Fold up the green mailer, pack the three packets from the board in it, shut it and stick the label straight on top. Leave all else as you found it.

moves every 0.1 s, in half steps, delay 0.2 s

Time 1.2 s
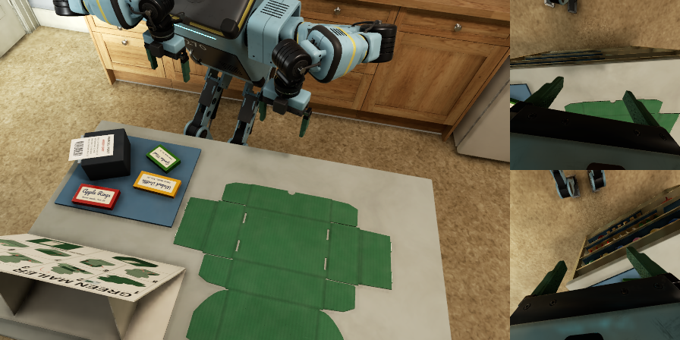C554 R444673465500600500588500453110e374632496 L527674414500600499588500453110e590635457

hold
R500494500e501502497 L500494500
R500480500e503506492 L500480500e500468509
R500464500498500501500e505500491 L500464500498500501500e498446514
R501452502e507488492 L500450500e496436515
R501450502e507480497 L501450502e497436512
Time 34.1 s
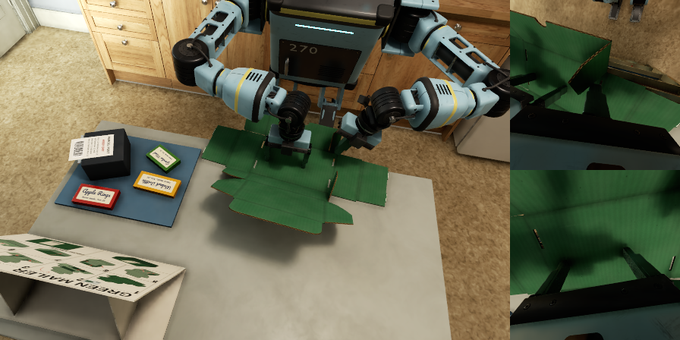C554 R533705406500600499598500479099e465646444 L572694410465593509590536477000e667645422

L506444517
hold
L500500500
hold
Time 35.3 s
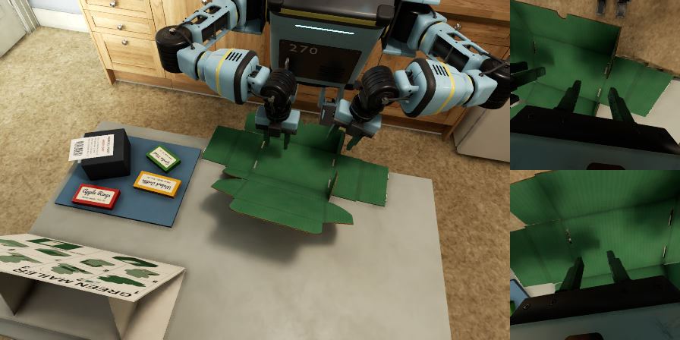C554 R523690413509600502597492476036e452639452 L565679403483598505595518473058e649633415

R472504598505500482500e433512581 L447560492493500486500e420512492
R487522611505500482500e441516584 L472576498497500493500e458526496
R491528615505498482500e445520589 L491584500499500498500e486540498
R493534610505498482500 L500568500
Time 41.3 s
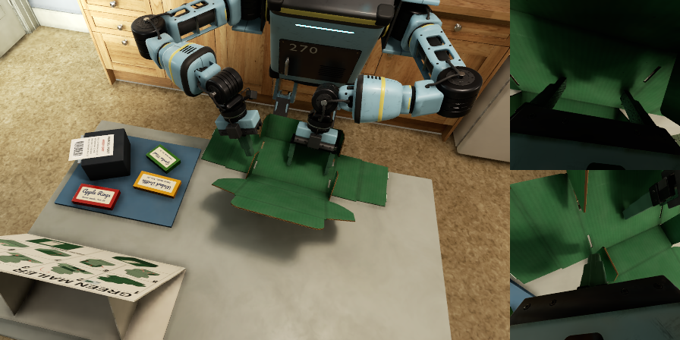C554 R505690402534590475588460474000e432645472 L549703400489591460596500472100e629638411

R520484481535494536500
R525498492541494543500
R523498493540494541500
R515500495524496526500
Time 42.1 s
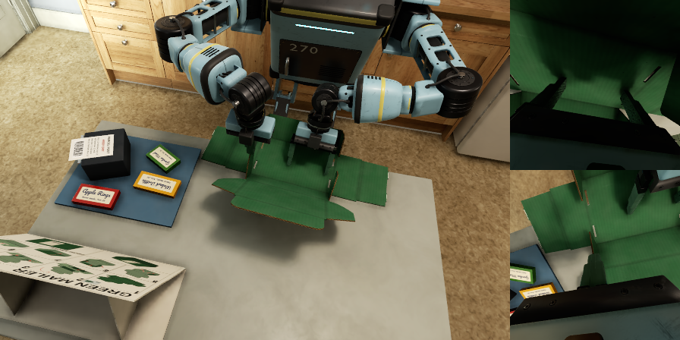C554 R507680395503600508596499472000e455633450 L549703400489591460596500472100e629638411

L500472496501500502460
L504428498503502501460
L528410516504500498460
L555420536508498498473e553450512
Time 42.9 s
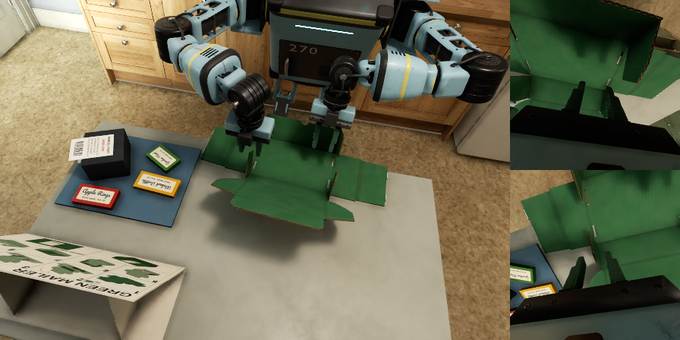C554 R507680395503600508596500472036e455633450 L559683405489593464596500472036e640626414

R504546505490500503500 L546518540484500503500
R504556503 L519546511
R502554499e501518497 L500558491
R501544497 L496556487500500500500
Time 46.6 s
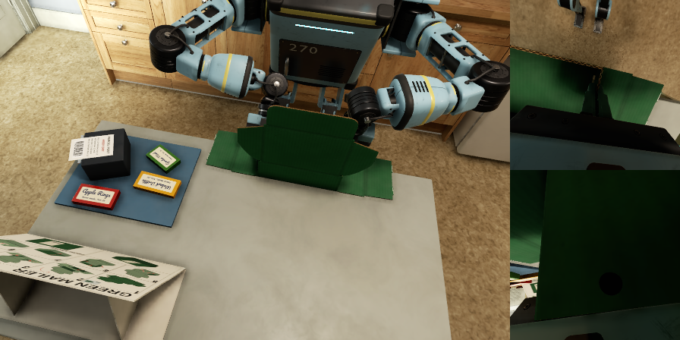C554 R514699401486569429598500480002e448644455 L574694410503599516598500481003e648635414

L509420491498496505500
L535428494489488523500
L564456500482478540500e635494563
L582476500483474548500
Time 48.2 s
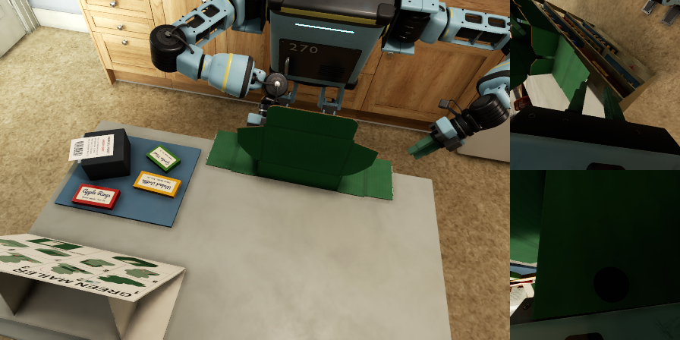C554 R514698401485569429598500480002e448644455 L626696409434574490573567511030e707641477

hold
L496544500500502500522
L490588498
L484594499
L478576500
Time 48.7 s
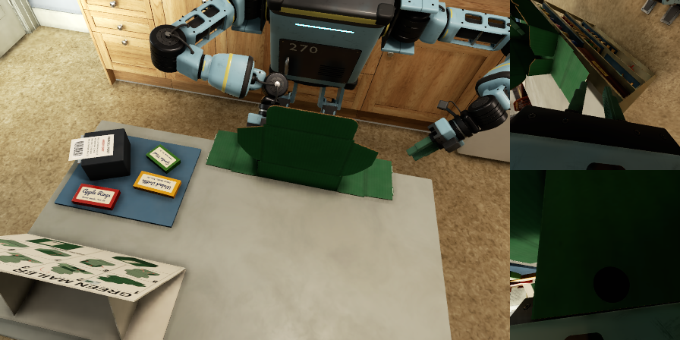C554 R514698401485569429598500480002e448644455 L626699409434574490573567511032e706641475

L463542498
L454504498
L466464499
L484436499
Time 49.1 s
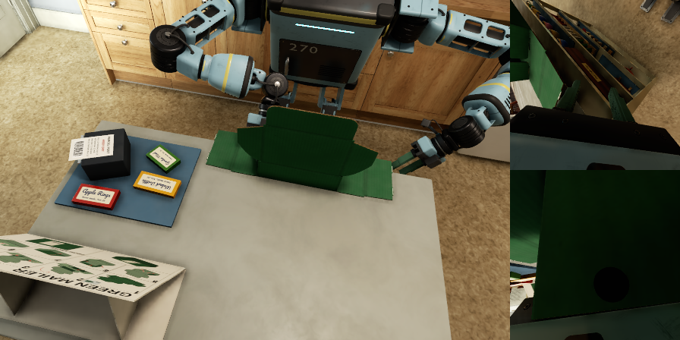C554 R514699401485569429598500480002e448644455 L620716409434574491573567511052e704645467

L480424501500504500500
L473426500500510500500
L468430493500514500500
L464432484500518500500
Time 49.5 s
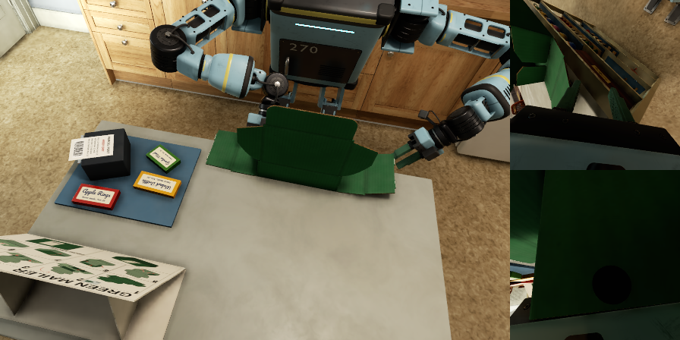C554 R514698401485569429598500479002e448644455 L615704409434574491574567510052e704644467

L456436473498520501500e476490441
L449442467496520500500
L440446464491518500500
L435456467487512502500
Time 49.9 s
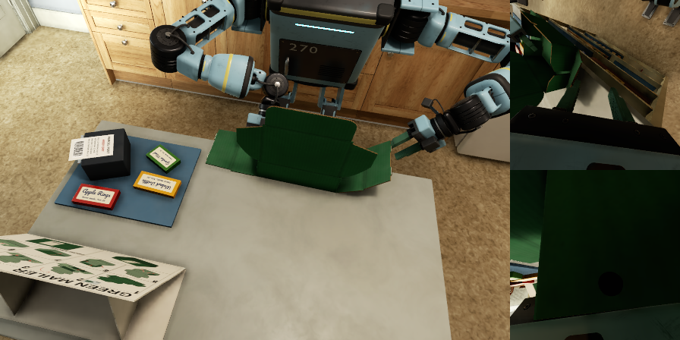C554 R514699401484569430598500479002e448644455 L607690406433574499574567500052e700643459

L429466468486506503500
L425472470487500504500
L422482476487494504500e458488449
L420496481488490503500e457488452
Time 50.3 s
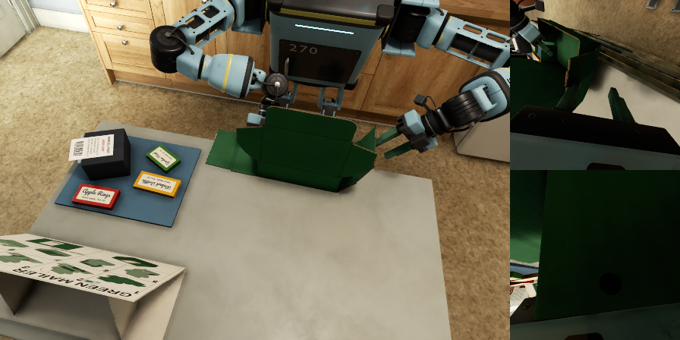C554 R514699401484569430598500479002e448644455 L595680400433574500574567488052e692641445

L421514483492492502500e451496450
L430528485494494501500
L460522491
hold
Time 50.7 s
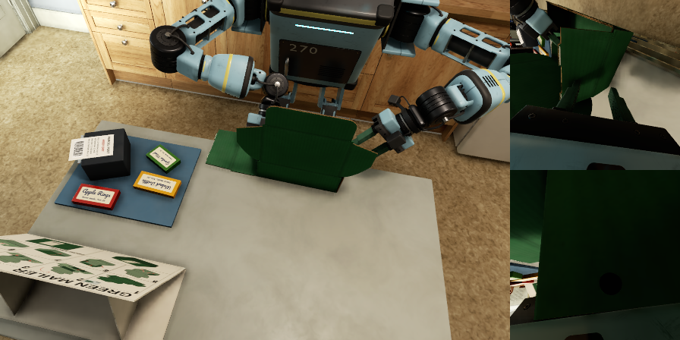C554 R514699401484569430598500479002e448644455 L575678395431572490573567485052e682639434

hold
L501502497
L498504496500500500500
L486518489500502500500
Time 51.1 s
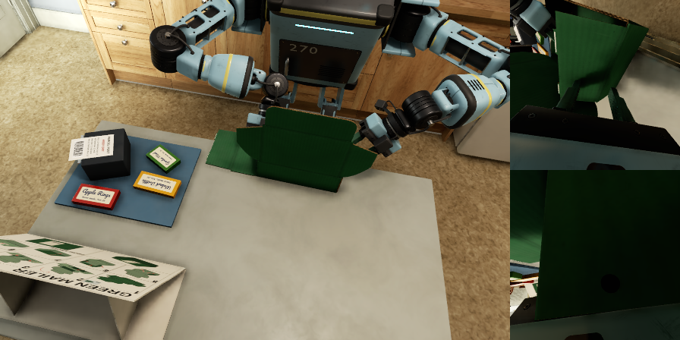C554 R514699401484569430598500479002e448644455 L570681394431572488573567485052e679640430

L474532484498502496500
L479538488496500487500
L488538497491498478500
L494530501486496471500
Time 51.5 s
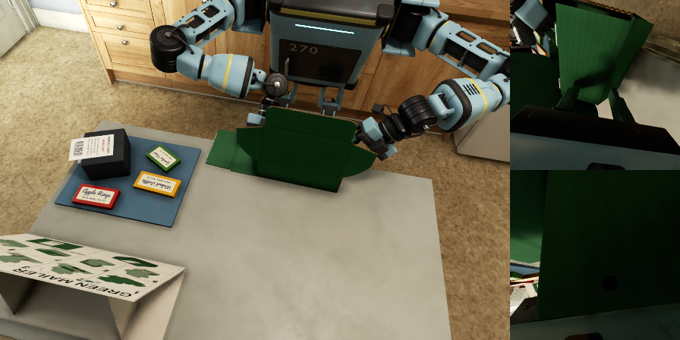C554 R514699401484569430598500479002e448644455 L567684392431572488573567483052e676641428

L495524503486494467500e458468474
L495518503483496466500
L495518503483496466500
L495520504483496466500
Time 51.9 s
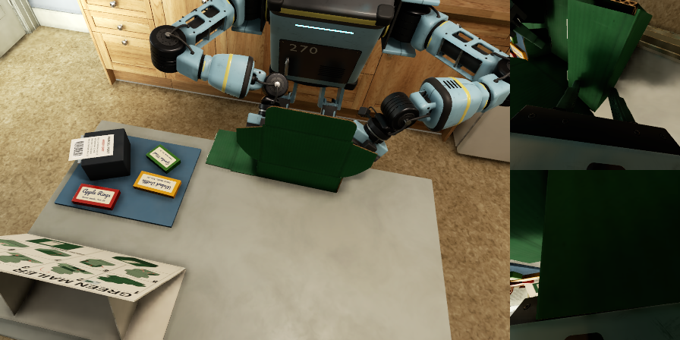C554 R514699401484569430598500479002e448644455 L566689392448583479585549481052e668637423

L497522504484498468500
L497528504482498468500
L503536501481498469500
L516534497482500476500e463496489
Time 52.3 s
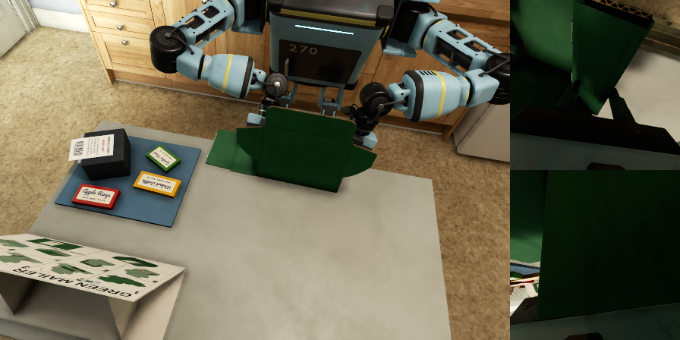C554 R514699401484569430598500479002e448644455 L565692392470589466595523478052e657631418

L529530491485500483500e488498497
L524528490490500489500
L512530492494500496500
L504520494497500499500
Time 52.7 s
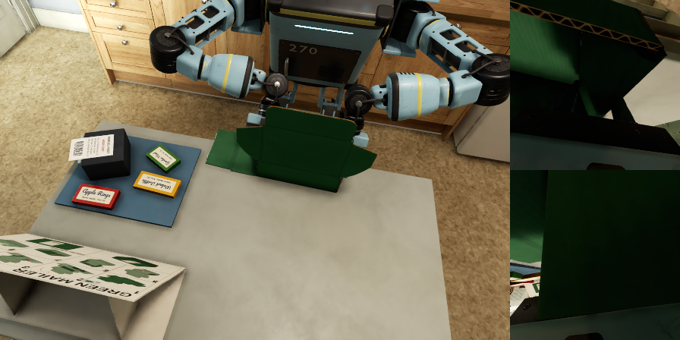C554 R514699402484569430598500479002e448644455 L567699392487588454597503477052e649630415

R502512499497498504500 L503510496
hold
hold
L505506496509498487500
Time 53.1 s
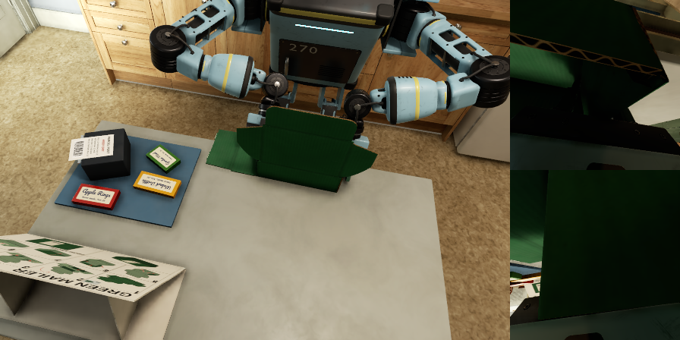C554 R514699401485569430598500479002e448644455 L569701391488587452597501477052e649632415

L506504495517498476500
L508498494518498478500
L513496496517498481500
L522498494509498487500
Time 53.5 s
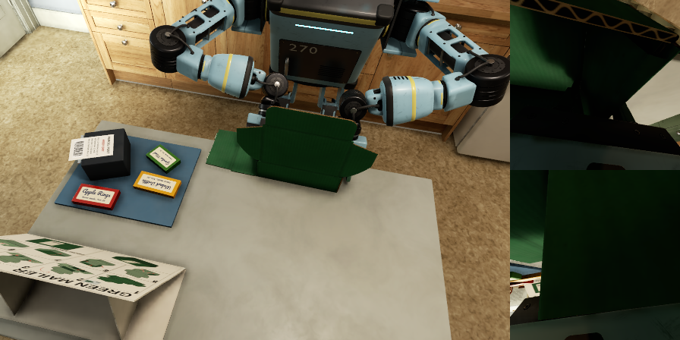C554 R514699401485569430598500479002e448644455 L569702391498591459597492478053e645630414

R497512499 L527498491
L531500490
L531500491501500497500e523494507
L528500493e519490506
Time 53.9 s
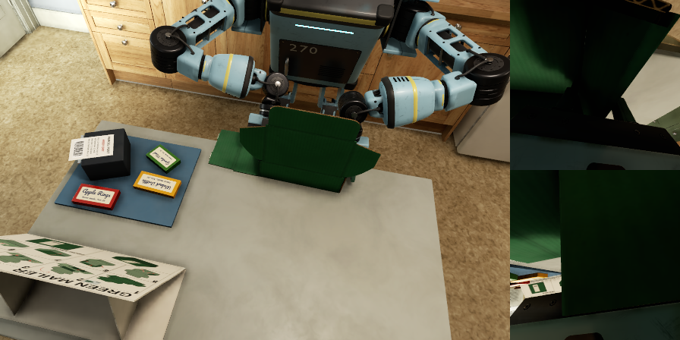C554 R516699402487569429598500482002e448644455 L573701390504594465597487478054e643629414

L526500494
L518500496495500498500
L512500497490500498500
L508500498480502501500
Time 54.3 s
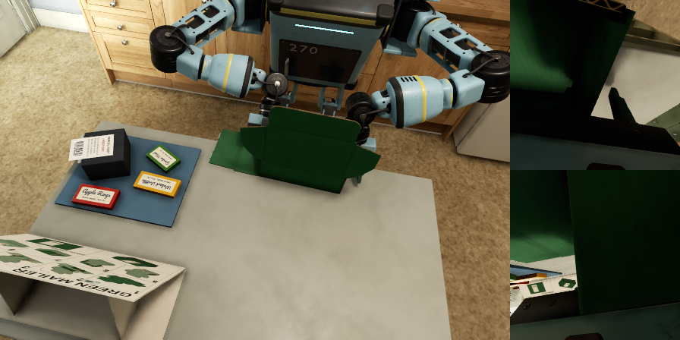C554 R516699402488569429598500482002e448644455 L576701389503594465597488478053e648628415

L508504498472504502500
L506514499479502502500
L506528499
L507538501498500496500
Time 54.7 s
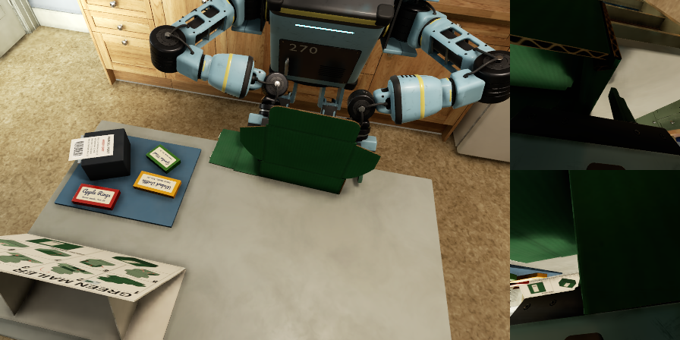C554 R516699402488569428598500482002e448644455 L577700389500588452597488477053e650629416

L507540501
L504530503
L496518502494500496500
L482506504495500503500e484500494
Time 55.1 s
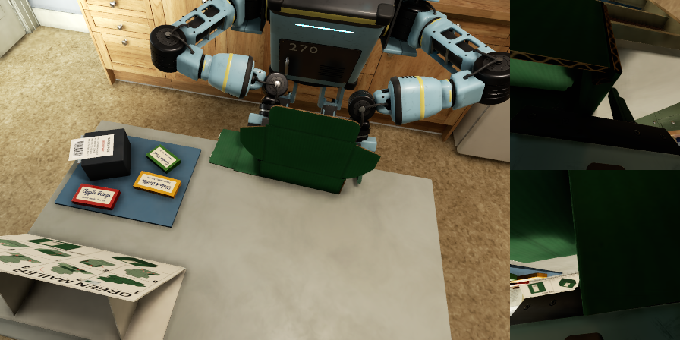C554 R516699402487569428598500482002e448644455 L577701389498587451597489477052e650630416

L468500507495500509500e484500494
L465506506495498513500e491510495
L470514501496498515500
L484512499
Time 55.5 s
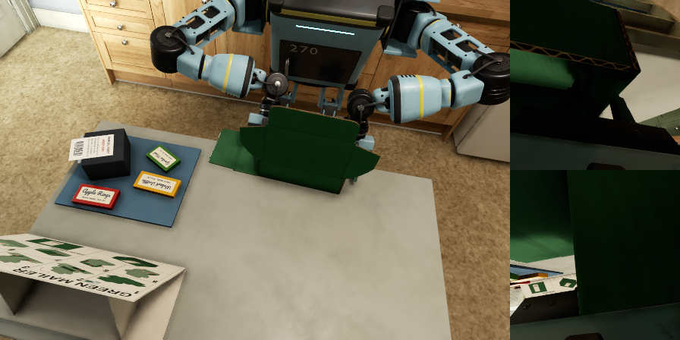C554 R515699402487569429598500481002e448645455 L573701390493588452597495477052e650630415

hold
hold
R494510496500502504528 L497508508498496501460
L501508515498492501460
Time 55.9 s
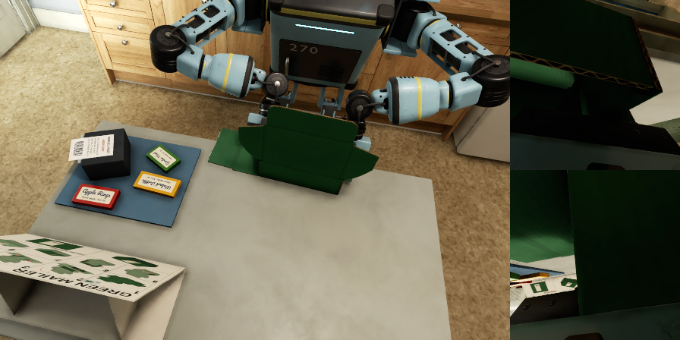C554 R515699402486569429598500481002e448644455 L570701390489587452597500478052e649631415

L502508519497492499460
R499502503 L505508515496490497469
R504476522502506499500 L504508509
R505442547509512496500e503466496 L502510504
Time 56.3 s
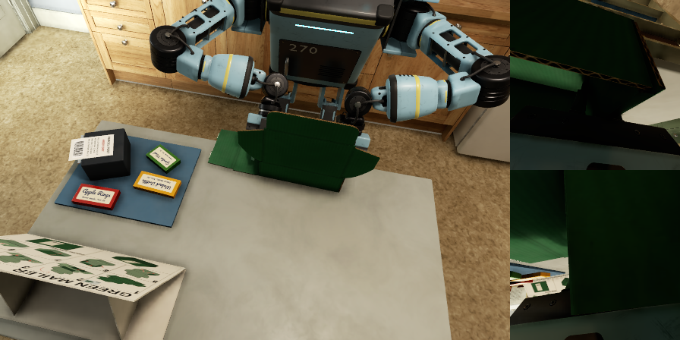C554 R514699402485569429598501480030e448644455 L570701393489587452598502481019e649632415

R496422551523510493500e491446509
R485424547538504486500e468446531
R464450544538502468500e428478571 L500510504
R444478545531502449500e400508615 L501510506498496501500
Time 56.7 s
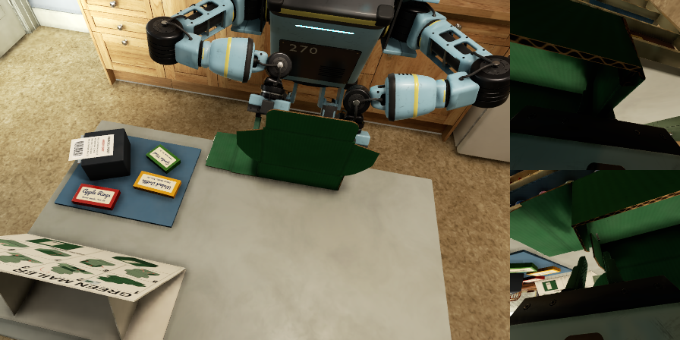C554 R515688410483575437597500474030e447638455 L571701394491587451599500483009e649632415

R433490546528504442500 L501512511500496500500
R431492547525506441500 L500512513498496501500
R431506549520504446500 L503510510
R426520549514504451500 L503510510500496500500
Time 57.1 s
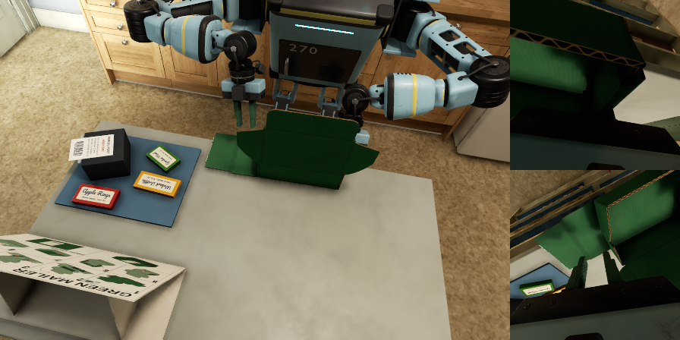C554 R502681421514590459591472469030e429637478 L571701395492587451599500485009e648632415

R420540554507504459500 L503512512
R414554557503504465500 L503510512500498500500
R415560559500504467500 L503510512500498500500
R422556554499504470500 L502510508500496500500
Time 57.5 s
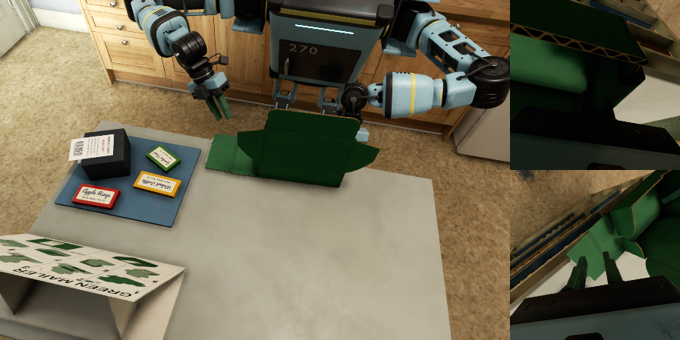C554 R487686431542584466577447463030e418642512 L571701396493587450599500488009e648632414

R449536532500502482500
hold
hold
hold
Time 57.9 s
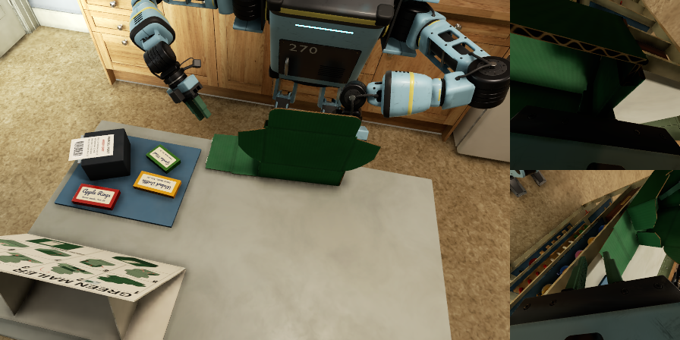C554 R470697442557574464563433461030e419640535 L571701398494587450599500490009e647632414

hold
R500500500
L502510499500502500500
L501510493500508500500
L500510487497510499500
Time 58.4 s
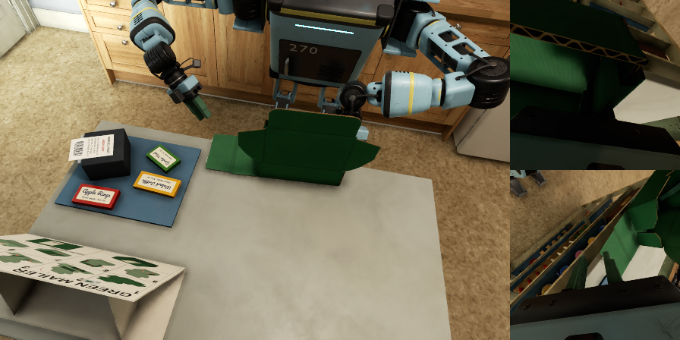C554 R471697442557574465563433461030e419640535 L571701398494587451599500490009e647632414

R500502500 L502508481496510500500e508498503
L503510483498508501500
hold
hold
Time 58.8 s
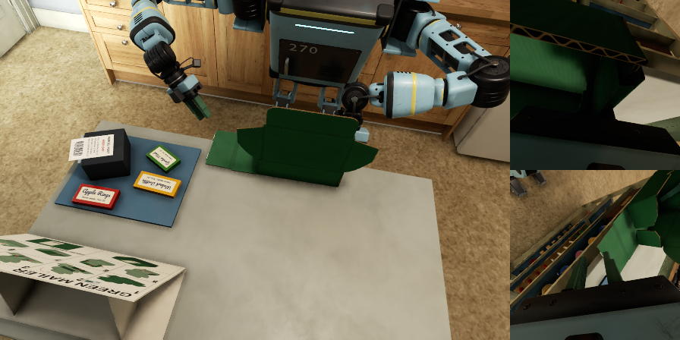C554 R471697442557574465563433461030e419640535 L571701397491587451599500483009e649631415

L502508495496502500500
hold
hold
hold
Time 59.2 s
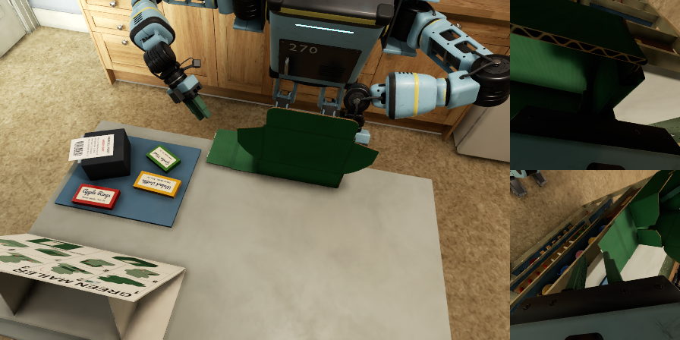C554 R471697442557574465563433461030e419640535 L571701396491587452598500481009e649631415

hold
R501500497
hold
R501500497
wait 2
R502546495500500500522
R503588492
R506594490
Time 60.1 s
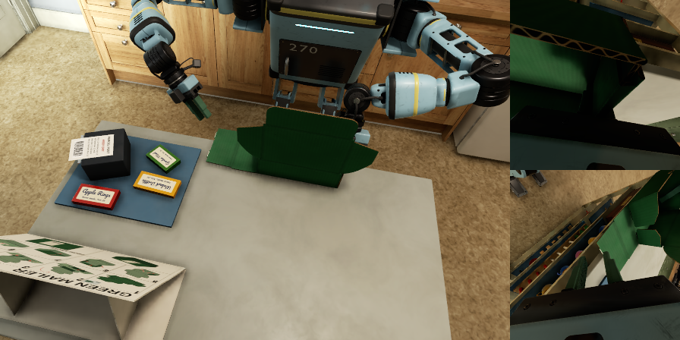C554 R471697442557574465563433461030e419640535 L571701396490587452598500481009e649631415

R514576489
R530544483
R541506478
R532466484
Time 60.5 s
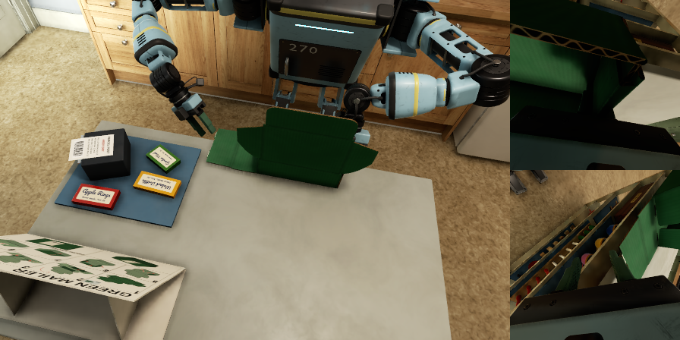C554 R473715440557574465563433461052e418644527 L571701396490587452598500481009e649631415

R516438492
R520426495500496500500 L499510498
R525426492500492500500
R528428484500486500500
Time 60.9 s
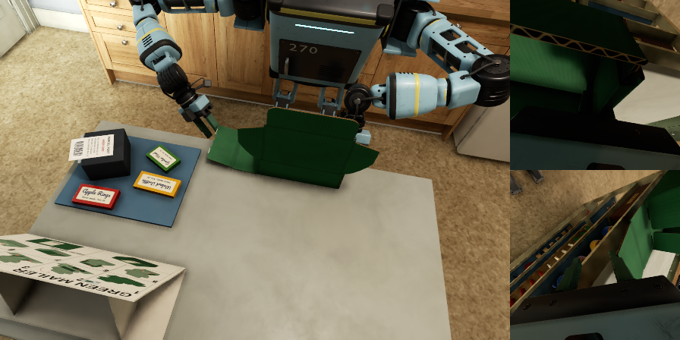C554 R478712437557574465563433461051e418645525 L571701395491587452598500481009e650631415

R529430477500482500500
R533434466498480501500e499494443
R537440458496478502500
R544446448490482503500
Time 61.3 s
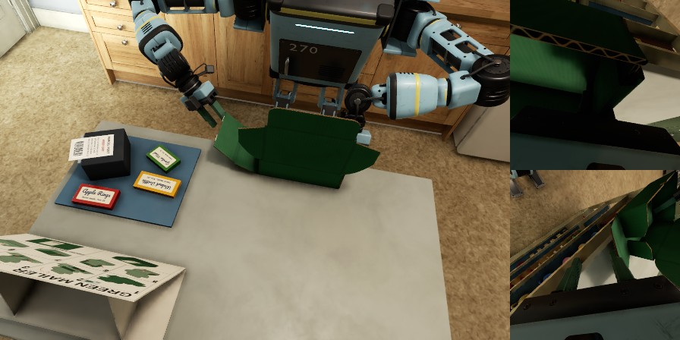C554 R484694434560574470567433468052e418644520 L571701395491587452598500482009e650631415

R548456443488488503500
R551466444487494504500
R557472443486502503500
R562484445487506502500
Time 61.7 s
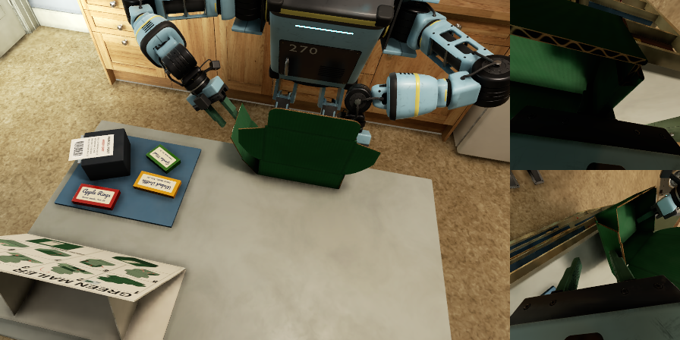C554 R494682424562574474572433481052e419643505 L571701395491587452598500482009e650631415

R566496448489508501500
R563514452492508502500
R555528458494506501500
R532522475496504500500e518502464
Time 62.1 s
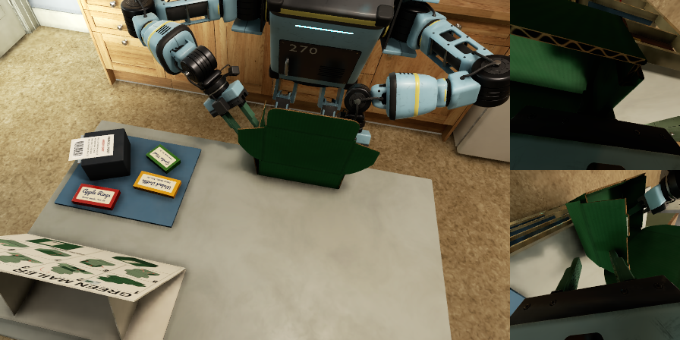C554 R507678412560572466573433485052e423642490 L571701395491587452598500482009e650631415

R511510490
hold
R499502498
R500504496501500502500
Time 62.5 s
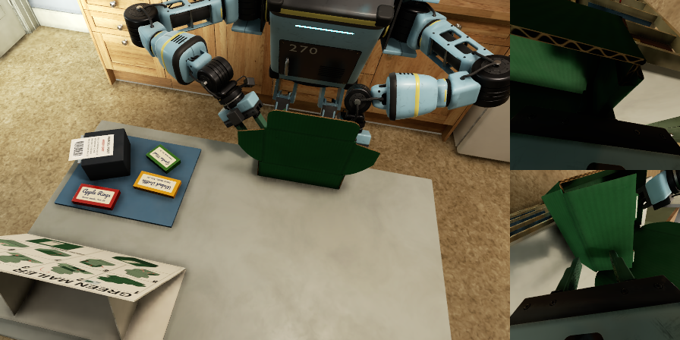C554 R515682407559571462572433485052e427643482 L572701395491588452598500482009e649631415

R513514485501498502500
R526528476501498502500
R522538481501500511500
R513540489501502524500
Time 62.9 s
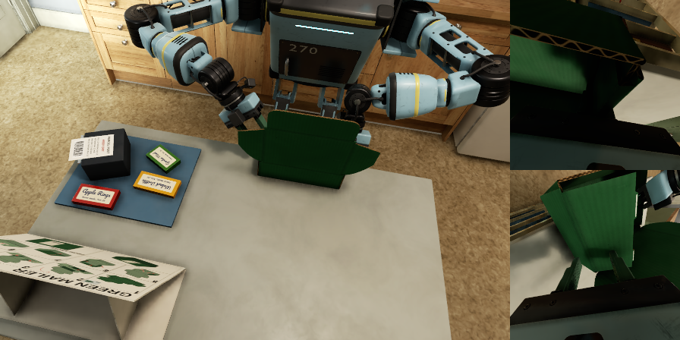C554 R516683406559571462573433486052e428644480 L572701395492587452598500482009e650631415

R509532496500504533500
R510526497500506536500
R509524500500506536500
R509524500499504538500e539474452
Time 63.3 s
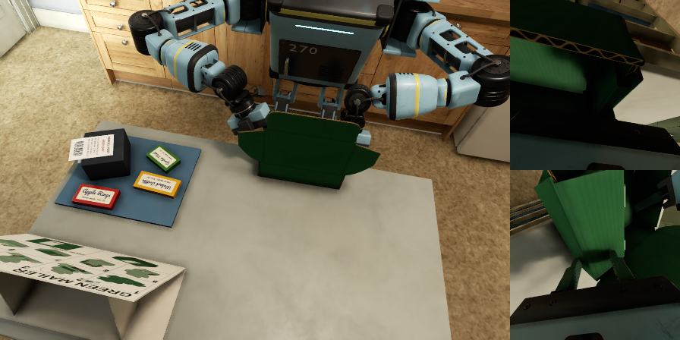C554 R520689403547580461582445485052e432643472 L572701395492588453598500483009e650631415

R507528501500502540500e544474450
R507532501500502538500e549482450
R506540504499502538500
R502542504495502536500
